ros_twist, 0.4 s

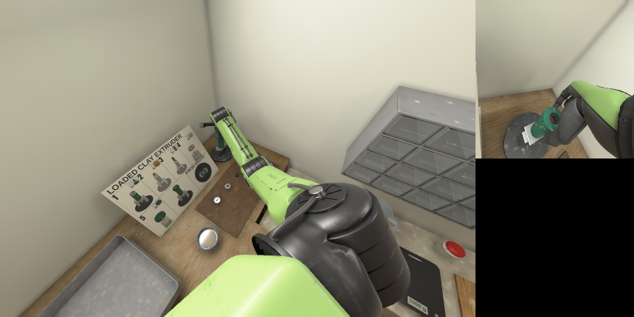R 672 -365 156, 0 0 -100, 85 -52 0, 33, tips 13 13 125, 18 77 125, 6 45 69, -10 42 62. Base. Head -38 52. Camera 109 -47 754, 49 -38 -78, -62 -79 0

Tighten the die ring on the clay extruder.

twist: {linear: {x: 0.000, y: 0.000, z: 0.000}, angular: {x: 0.00, y: 0.00, z: 0.00}}
gripper: {position: 0.013}
thumb: {thumb_x: -0.024, thumb_y: 0.037, thumb_z: 0.000}
index: {index_x: 0.023, index_y: -0.035, index_z: -0.002}
middle: {middle_x: 0.000, middle_y: 0.000, middle_z: 0.000}
ring: {ring_x: 0.000, ring_y: 0.000, ring_z: 0.000}
cmd_vel: {linear: {x: 0.000, y: 0.000}, angular: {z: 0.000}}
head: {pan: 0.00, tilt: 0.00}
